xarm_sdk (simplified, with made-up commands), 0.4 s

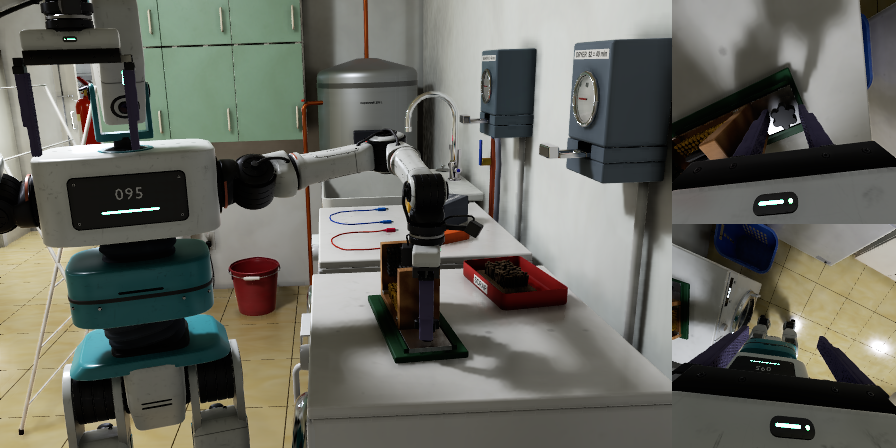R 302 -43 427, 0 0 -100, 0 -100 0, 128. L 323 509 52, 0 0 -100, 90 -44 0, 54. Base. Camera 1284 65 533, -93 26 -26, 28 96 -3
right.set_servo_cartesian([301.6, -43.0, 427.3, -179.9, 0.0, 0.0])
right.set_gripper_position(850)
left.set_servo_cartesian([322.7, 508.8, 51.7, 179.8, -0.2, 64.1])
left.set_gripper_position(356)
base.move(0.0, 0.0, 0.0)

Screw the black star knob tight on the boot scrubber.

right.set_servo_cartesian([301.6, -42.9, 427.3, -179.9, 0.0, 0.0])
left.set_servo_cartesian([322.6, 509.0, 51.8, 179.8, 0.1, 112.7])
